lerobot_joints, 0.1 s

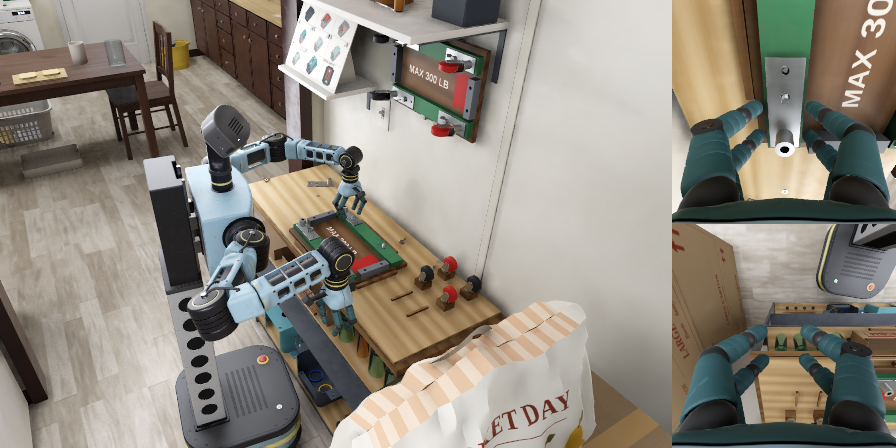R joints 82 126 -63 133 -73 101 90, 232 -450 162, 1 0 -100, -16 99 0, 33, tips 19 -25 131, 19 25 131, -19 25 131, -19 -25 131. L joints 85 35 -82 87 -94 95 -120, 521 150 71, 0 -1 -100, -99 -15 0, 44, tips 19 30 131, 19 -30 131, -19 -30 131, -19 30 131. Torso joints 595. Base. Camera -127 -1345 1129, 31 77 -57, 93 -37 1
{"right_j1.pos": 81.7, "right_j2.pos": 126.5, "right_j3.pos": -63.3, "right_j4.pos": 133.0, "right_j5.pos": -72.5, "right_j6.pos": 100.5, "right_j7.pos": 90.4, "right_grip.pos": 30, "right_thumb_x.pos": 18.9, "right_thumb_y.pos": -24.7, "right_thumb_z.pos": 131.0, "right_index_x.pos": 18.6, "right_index_y.pos": 25.0, "right_index_z.pos": 131.2, "right_middle_x.pos": -18.6, "right_middle_y.pos": 25.3, "right_middle_z.pos": 131.1, "right_ring_x.pos": -18.6, "right_ring_y.pos": -25.3, "right_ring_z.pos": 130.7, "left_j1.pos": 84.9, "left_j2.pos": 35.2, "left_j3.pos": -81.6, "left_j4.pos": 87.1, "left_j5.pos": -94.1, "left_j6.pos": 95.1, "left_j7.pos": -120.0, "left_grip.pos": 39, "left_thumb_x.pos": 18.8, "left_thumb_y.pos": 30.0, "left_thumb_z.pos": 130.9, "left_index_x.pos": 18.6, "left_index_y.pos": -29.9, "left_index_z.pos": 131.2, "left_middle_x.pos": -18.6, "left_middle_y.pos": -29.9, "left_middle_z.pos": 131.2, "left_ring_x.pos": -18.6, "left_ring_y.pos": 30.1, "left_ring_z.pos": 131.4, "t1.pos": 595.0, "forward.pos": 0.0, "left.pos": 0.0, "turn_left.pos": 0.0}

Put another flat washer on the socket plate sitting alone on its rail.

{"right_j1.pos": 81.7, "right_j2.pos": 126.5, "right_j3.pos": -63.3, "right_j4.pos": 133.1, "right_j5.pos": -72.5, "right_j6.pos": 100.5, "right_j7.pos": 90.4, "right_grip.pos": 30, "right_thumb_x.pos": 18.9, "right_thumb_y.pos": -25.2, "right_thumb_z.pos": 130.9, "right_index_x.pos": 18.6, "right_index_y.pos": 25.5, "right_index_z.pos": 131.1, "right_middle_x.pos": -18.6, "right_middle_y.pos": 25.4, "right_middle_z.pos": 131.0, "right_ring_x.pos": -18.6, "right_ring_y.pos": -25.4, "right_ring_z.pos": 130.7, "left_j1.pos": 87.3, "left_j2.pos": 35.4, "left_j3.pos": -80.2, "left_j4.pos": 87.1, "left_j5.pos": -92.3, "left_j6.pos": 98.0, "left_j7.pos": -120.2, "left_grip.pos": 19, "left_thumb_x.pos": 18.8, "left_thumb_y.pos": 18.4, "left_thumb_z.pos": 130.9, "left_index_x.pos": 18.6, "left_index_y.pos": -18.7, "left_index_z.pos": 131.2, "left_middle_x.pos": -18.6, "left_middle_y.pos": -18.7, "left_middle_z.pos": 131.2, "left_ring_x.pos": -18.6, "left_ring_y.pos": 17.1, "left_ring_z.pos": 131.4, "t1.pos": 595.0, "forward.pos": -0.1, "left.pos": 0.0, "turn_left.pos": 0.0}
